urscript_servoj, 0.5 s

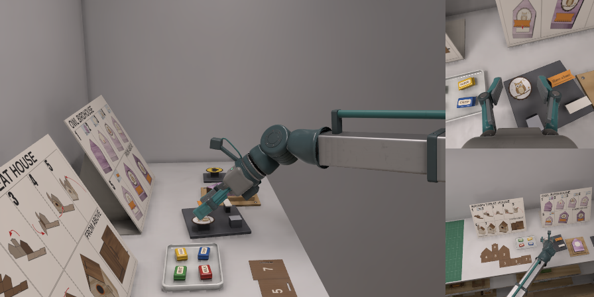R joints -47 84 206 188 34 -45 133, 669 787 61, 16 74 -65, 98 -21 0, 67. Torso joints 623. Camera -326 796 442, 97 -5 -24, -6 -100 0
servoj([-0.8142, 1.4730, 0.206, 0.188, 0.5899, -0.7860, 2.3225])
rq_move(77)
set_torso([0.623])

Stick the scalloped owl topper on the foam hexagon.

servoj([-0.8119, 1.4537, 0.207, 0.189, 0.6088, -0.7762, 2.2942])
